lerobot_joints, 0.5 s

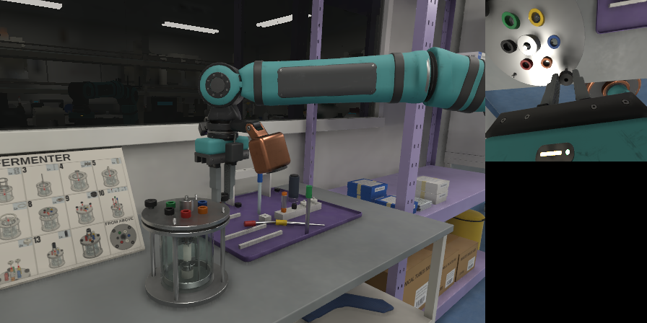R joints -42 8 85 0 87 -146, 570 454 1013, 0 0 -100, 13 -99 0, 24. Base. Camera 18 842 1212, 77 -61 -19, -62 -78 2
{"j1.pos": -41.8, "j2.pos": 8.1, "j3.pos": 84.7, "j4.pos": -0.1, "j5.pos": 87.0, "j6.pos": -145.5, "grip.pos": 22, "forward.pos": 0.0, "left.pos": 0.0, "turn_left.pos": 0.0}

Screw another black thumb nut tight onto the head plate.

{"j1.pos": -41.7, "j2.pos": 8.0, "j3.pos": 85.4, "j4.pos": -0.1, "j5.pos": 86.4, "j6.pos": -145.6, "grip.pos": 0, "forward.pos": 0.0, "left.pos": -0.1, "turn_left.pos": 0.0}
